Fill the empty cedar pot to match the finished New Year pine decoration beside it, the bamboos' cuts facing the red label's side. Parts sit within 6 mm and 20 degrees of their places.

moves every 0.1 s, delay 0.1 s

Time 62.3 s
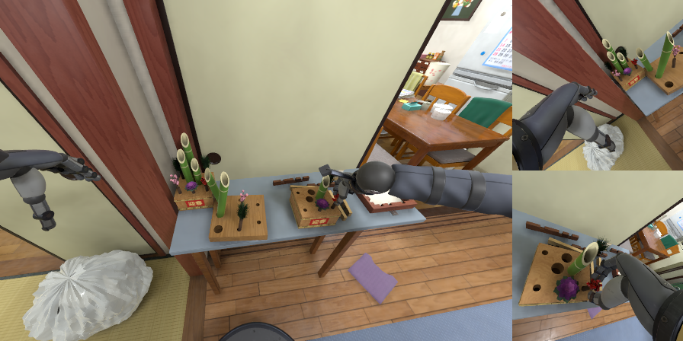C542 R574618348500600500534500594026t515525625i524565625m506566625r490542558l479541553e634551278 L412571308500600500505500400096t515512623i521394624m504394625r487393622l472396602e366557229

Rt500495500i500507500m500506500r500500501l500500501
Rt500495500i500508500m500507500r500500502l500498503
hold
Rr500497504l500500502
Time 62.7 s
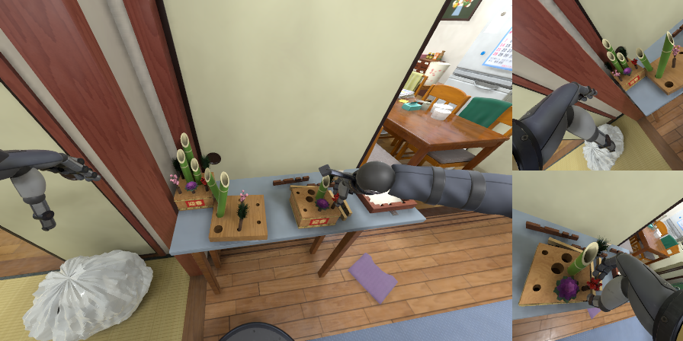C542 R574618348500600500534500594040t515519625i524574625m506574625r490542560l478539555e634551278 L412571308500600500505500400096t515512623i521394624m504394625r487393622l472396602e366557229

Rr500498504l500500502
R502499499r500499504
R502491499r500500502l500500502
R500481499501499500500r500500502
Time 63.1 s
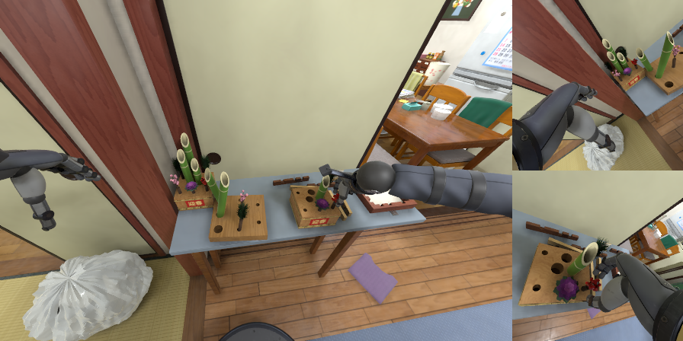C542 R574616348500600500534500594042t515518625i524575625m506575625r490540564l478540557e634551277 L412571308500600500505500400096t515512623i521394624m504394625r487393622l472396602e366557229

R494470499501497500500l501500502
R485462501500493501500e491479512
R471462502500486502500e485477519
R458467503501480503500e481477524
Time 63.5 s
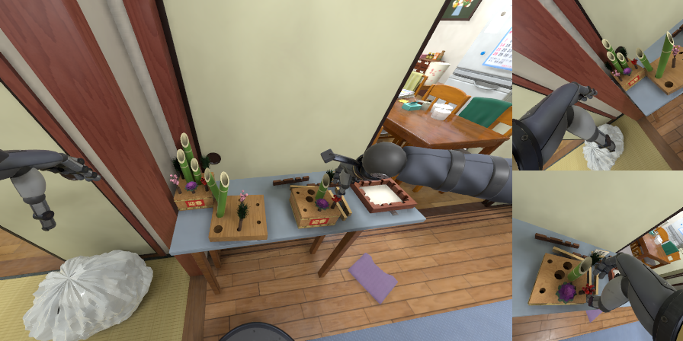C542 R566601349498600501523500597042t515518625i524575625m506575625r490540566l479540559e632545278 L411571309500600500505500400096t515512623i521394624m504394625r487393622l472396602e366557229

R450476503501476504500
R446483504501474505500
R445490504500473505500
R444495504500473505500e468489536
